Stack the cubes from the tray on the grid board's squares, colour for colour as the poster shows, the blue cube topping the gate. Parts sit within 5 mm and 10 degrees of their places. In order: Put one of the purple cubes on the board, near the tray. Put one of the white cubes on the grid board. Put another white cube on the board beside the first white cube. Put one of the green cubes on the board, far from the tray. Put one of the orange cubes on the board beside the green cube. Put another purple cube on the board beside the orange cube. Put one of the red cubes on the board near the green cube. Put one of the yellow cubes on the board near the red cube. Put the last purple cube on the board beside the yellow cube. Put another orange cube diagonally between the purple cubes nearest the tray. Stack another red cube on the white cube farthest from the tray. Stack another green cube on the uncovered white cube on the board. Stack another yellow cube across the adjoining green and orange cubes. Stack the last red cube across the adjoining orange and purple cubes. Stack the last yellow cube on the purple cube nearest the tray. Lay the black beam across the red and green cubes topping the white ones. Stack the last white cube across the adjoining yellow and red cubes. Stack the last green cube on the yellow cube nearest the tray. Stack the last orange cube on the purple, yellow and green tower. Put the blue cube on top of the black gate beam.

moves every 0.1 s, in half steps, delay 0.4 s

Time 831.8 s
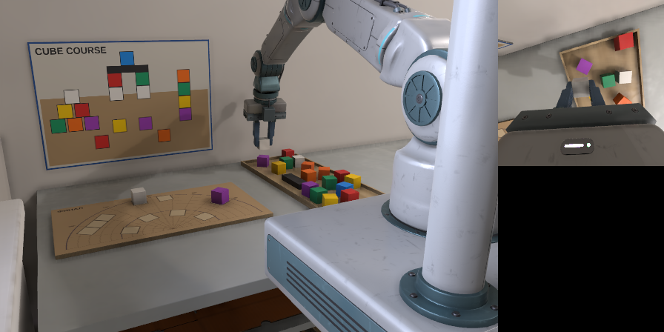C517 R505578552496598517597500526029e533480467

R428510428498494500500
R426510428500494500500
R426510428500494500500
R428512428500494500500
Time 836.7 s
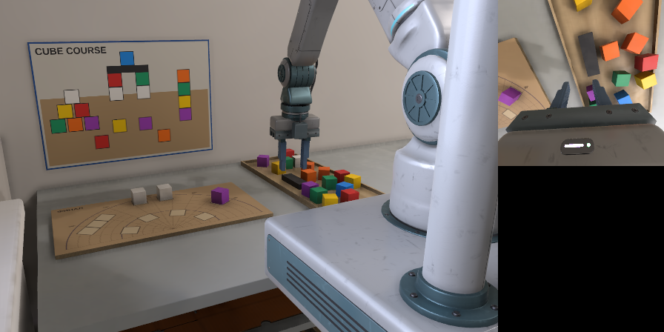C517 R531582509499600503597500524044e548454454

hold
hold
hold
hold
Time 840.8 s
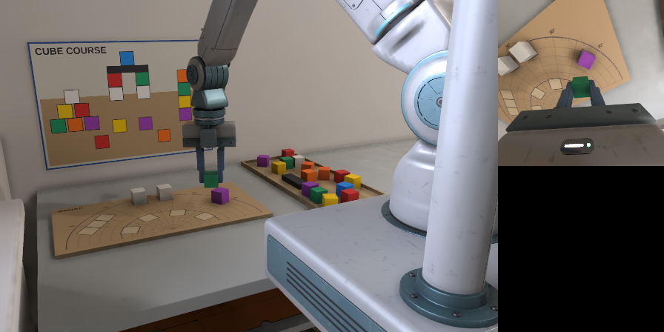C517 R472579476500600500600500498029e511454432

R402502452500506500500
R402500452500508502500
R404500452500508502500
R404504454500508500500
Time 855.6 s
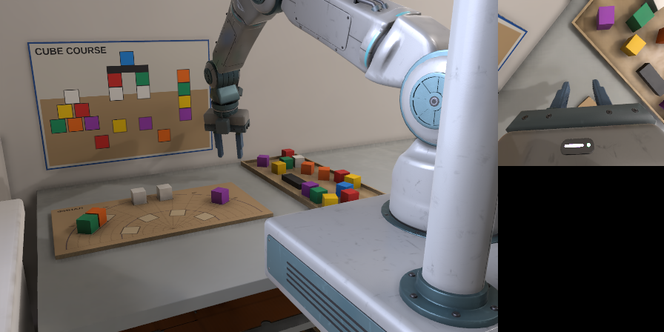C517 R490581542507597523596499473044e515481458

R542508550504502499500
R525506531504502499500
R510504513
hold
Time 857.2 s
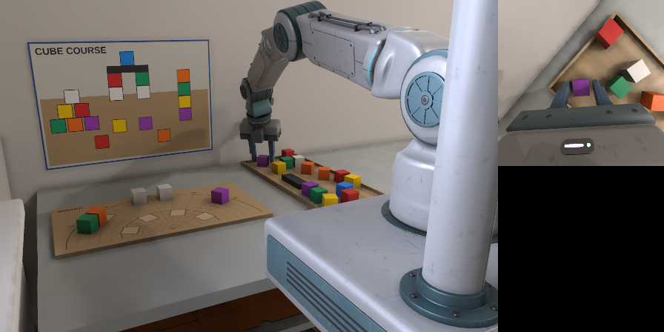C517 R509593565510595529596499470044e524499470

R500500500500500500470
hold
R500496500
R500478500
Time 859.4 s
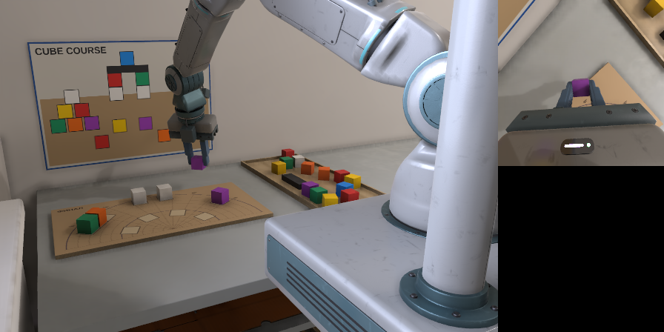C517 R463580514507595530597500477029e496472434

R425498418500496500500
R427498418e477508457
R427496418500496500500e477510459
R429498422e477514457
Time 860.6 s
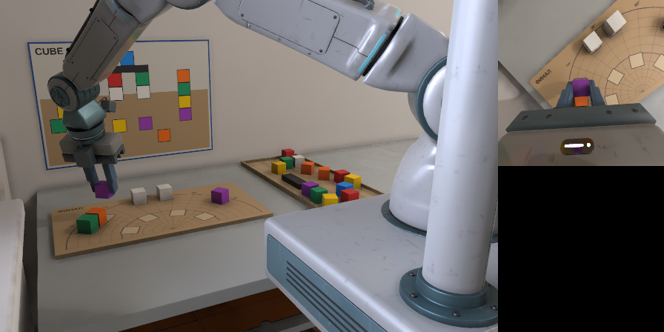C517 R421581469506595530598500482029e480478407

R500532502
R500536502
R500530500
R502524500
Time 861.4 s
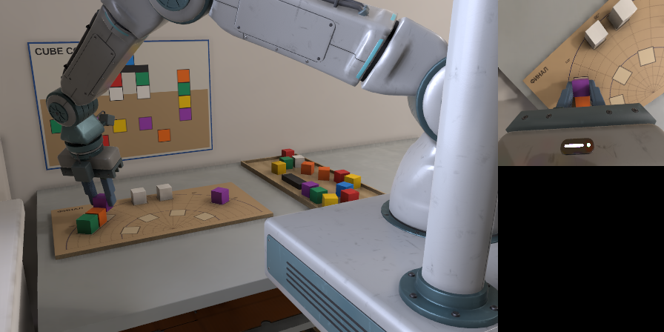C517 R421588468506595530598500482029e478483408

hold
R500504502500500500515
hold
hold
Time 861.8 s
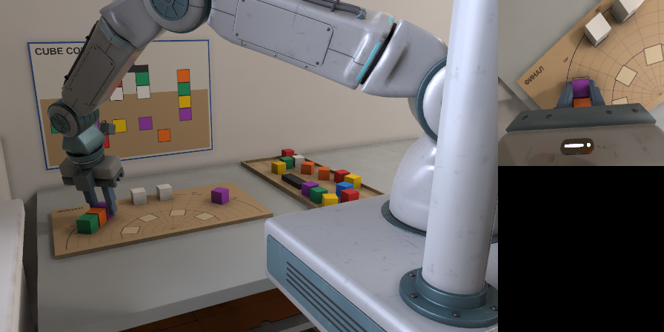C517 R421592468506595530598500482029e477485409

hold
R500486498
R500466500
R507442503500498500500
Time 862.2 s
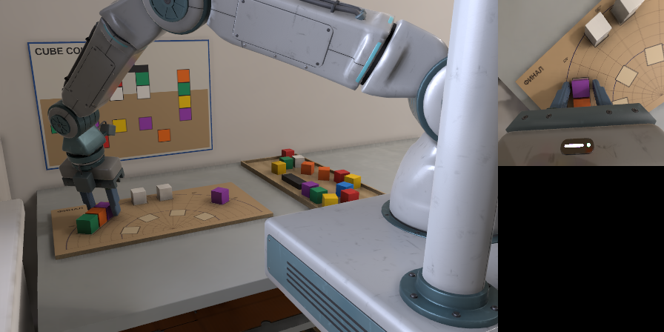C517 R421592469506595530598500482044e477485409

R517422505500496500500
R541430516498494498500
R573460529494492499500
R595488540492490499500
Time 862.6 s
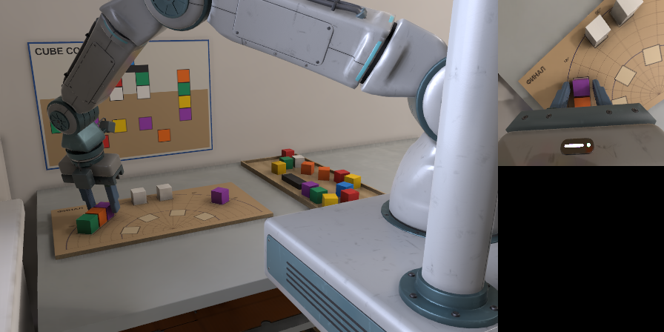C517 R421588469505595530598500482044e479481408

R602500543494488499500
R601504541494488499500
R602506543494488499500
R604506543494488499500
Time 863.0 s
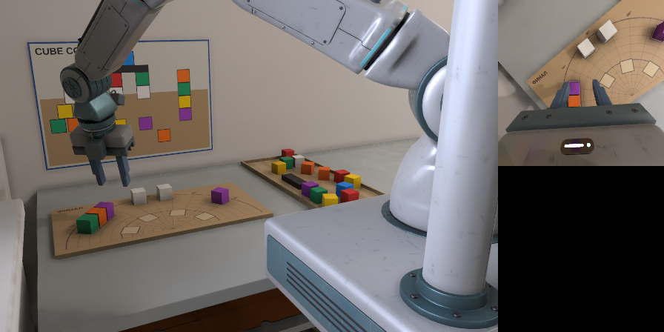C517 R432576473504596528599499488044e488467412

R604506543493488497500
R601506541491488497500
R602506543492490499500
R604506543494490499500
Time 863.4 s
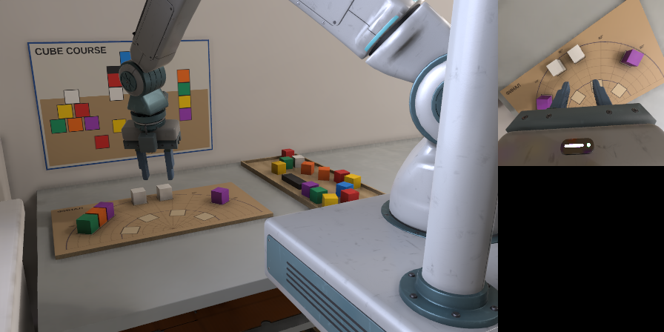C517 R454577482502597524600499497044e499458421

R604506543494488499500
R602506543494488499500
R604506543494488499500
R603506541494488499500
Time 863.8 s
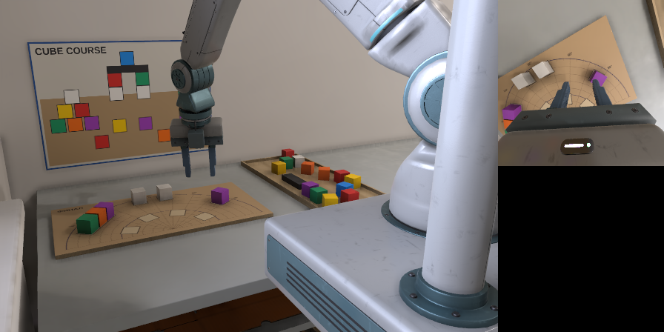C517 R476578491501598519600498506044e511454432

R603506541492488499500
R604506543492488499500
R604506543494488499500
R604506543493490497500
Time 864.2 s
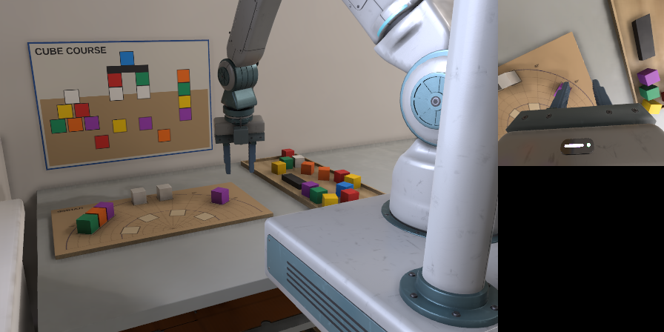C517 R498579500500599514599498515044e526452443

R602506543493490497500
R602506543494488499500
R603506541494488499500
R601506539494488499500
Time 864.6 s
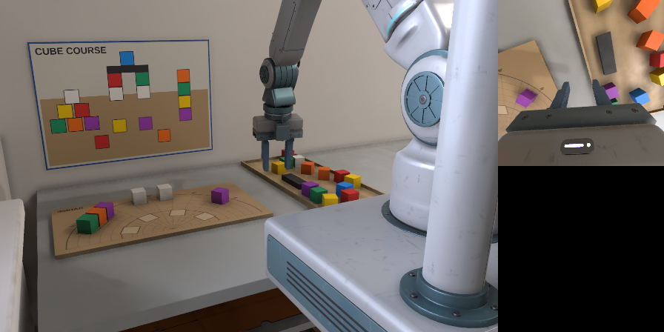C517 R521581508499600509597498524044e541454452

R595506538494490499500
R580508532494492499500
R561508525496494499500
R537508515498496500500
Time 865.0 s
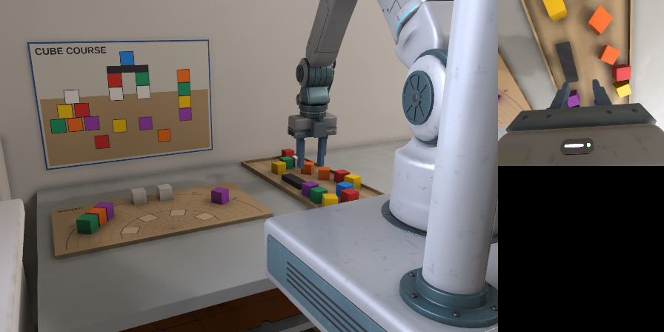C517 R543582517500600504595499532044e556457458

R515502508500498500500
hold
hold
hold
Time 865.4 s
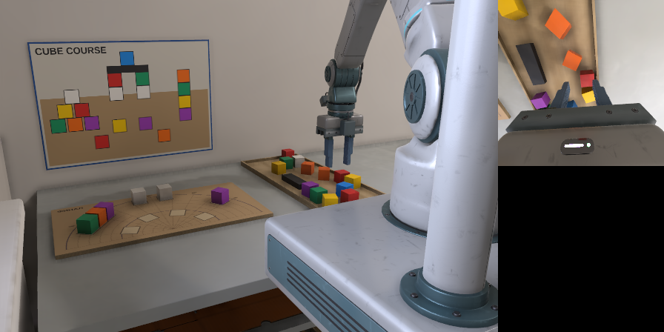C517 R558584523500600500593500538044e564462462

R500516500
R500532498
R500534500
R500526500
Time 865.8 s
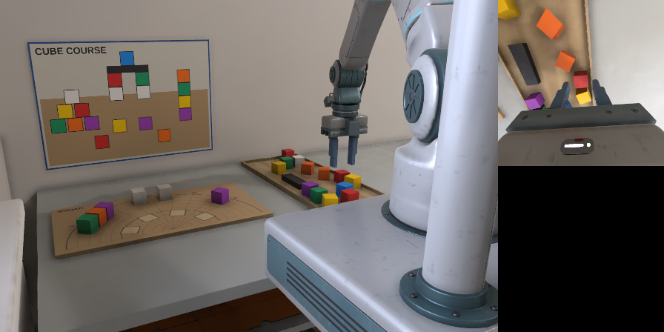C517 R559584524500600500592500538044e565462462

R500518500
R500514500
hold
hold
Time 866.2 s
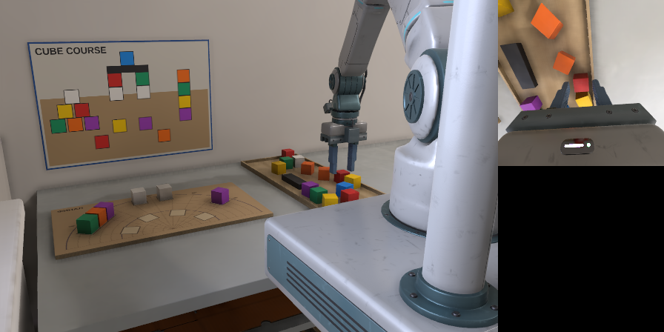C517 R559590524500600500592500538044e564466465

R500500500
hold
R500500500500502500460
R500500500500502500460
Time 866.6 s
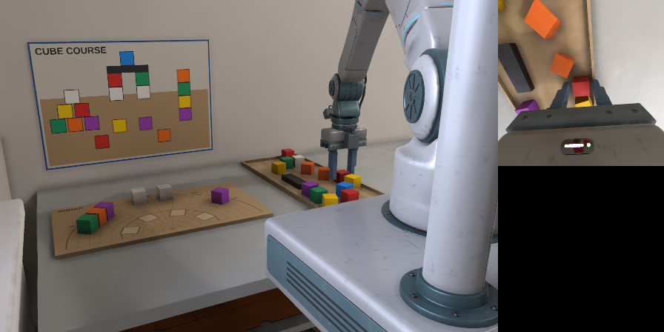C517 R559592524500600500592500538044e564467465

R500500500500500500464
hold
R500496500
R500478500
R500456498
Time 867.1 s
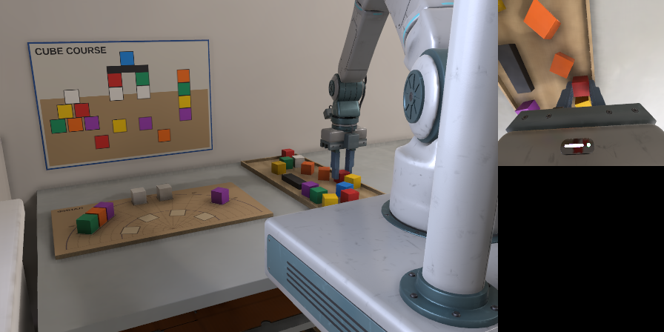C517 R559592524500600500593500538029e564467465

R493432495
R482424489500502500500e498452462
R451442471500506500500e480454463
R424470453500506500500
R409492445500506500500
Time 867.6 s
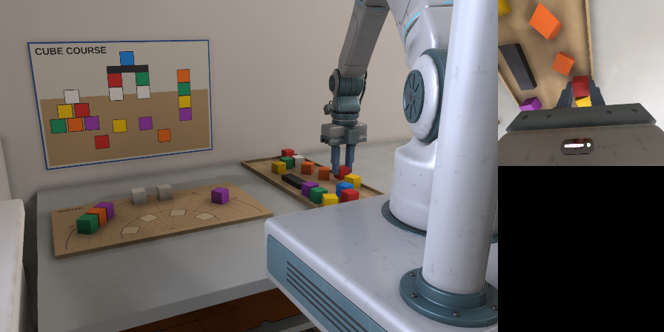C517 R559586524500600500593500538029e564461462

R408502443498508500500
R411504445498508500500
R409506445500508500500
R409504445500506500500
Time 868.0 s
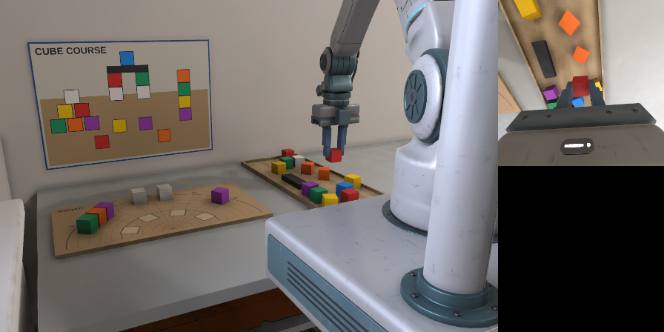C517 R547575517500600501594500534029e557453454

R408504443500506502500
R408506443500508502500
R408506443500508500500
R409504445498506500500
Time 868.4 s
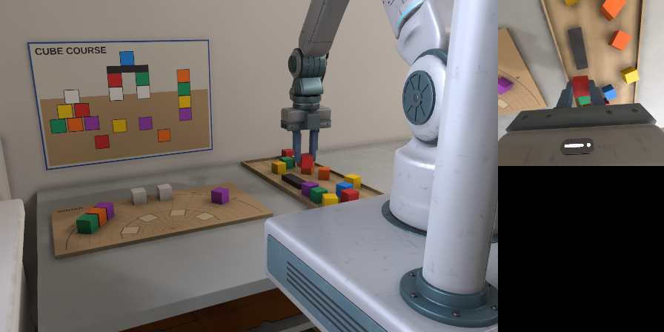C517 R527576505501600500596499529029e545450449

R409504445498506500500
R411504445500508502500
R408506443500508502500
R408504443500506500500
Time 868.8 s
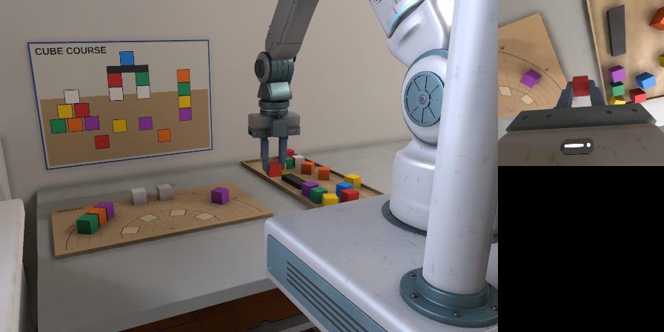C517 R508578493500600500597499524029e533449444

R409504445500506500500
R410506443500508500500
R410506443500508502500
R409504445500506502500
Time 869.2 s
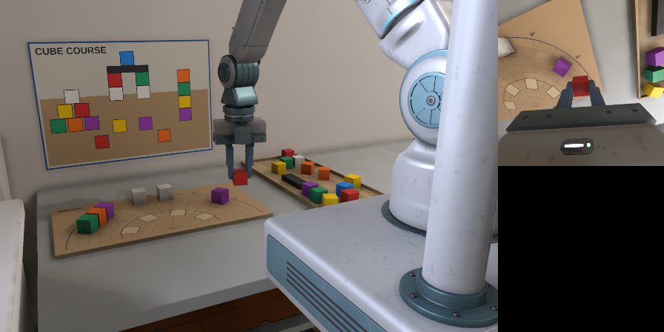C517 R488579481500600500598500518029e521451437

R409504445500506500500
R410506443498508500500
R410506443500508500500
R415512448500506502500
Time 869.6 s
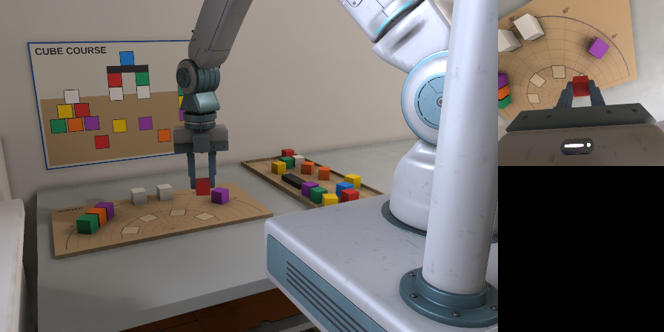C517 R468580469500600501599500513029e510454430

R424518453500506502500
R446526468
R469528481500504500500
R487520492
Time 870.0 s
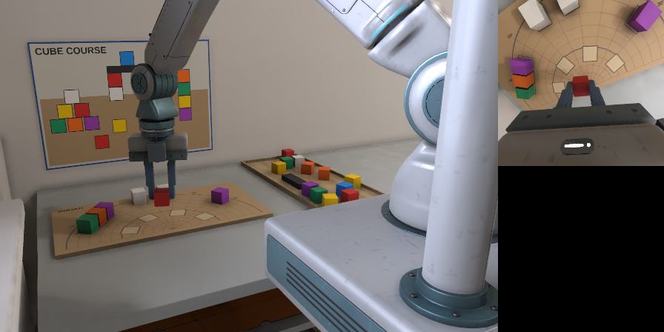C517 R449581457500600500600500508029e499459423

hold
hold
hold
hold
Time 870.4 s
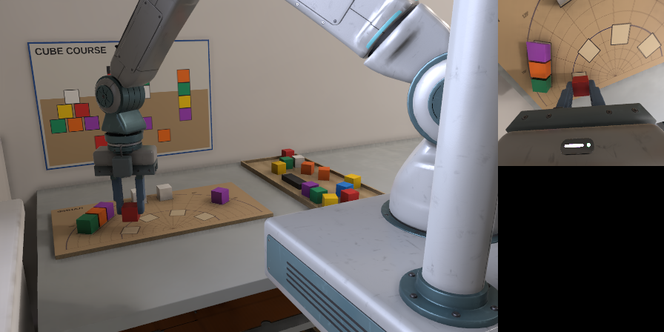C517 R439587451500600500600500504029e493465420

R500512500
R500524500
R500524500
R502516500
